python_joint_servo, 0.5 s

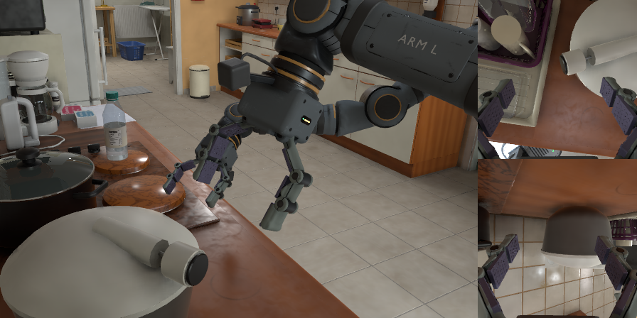R joints 47 -17 40 47 -64 -78, 666 140 957, 23 84 -49, -96 27 0, 97. L joints 11 85 118 63 -93 -96, 476 470 1133, 34 35 -87, 84 -54 11, 106. Torso joints 762. Camera 350 905 1371, 25 -89 -37, -96 -27 2
right.servo_j([0.819, -0.293, 0.690, 0.824, -1.122, -1.354])
right.gripper.move(0.097)
left.servo_j([0.196, 1.488, 2.062, 1.097, -1.622, -1.676])
left.gripper.move(0.106)
torso.move(0.762)

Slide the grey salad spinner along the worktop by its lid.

right.servo_j([0.820, -0.292, 0.688, 0.826, -1.122, -1.355])
left.servo_j([0.421, 1.194, 1.721, 1.151, -1.621, -0.818])
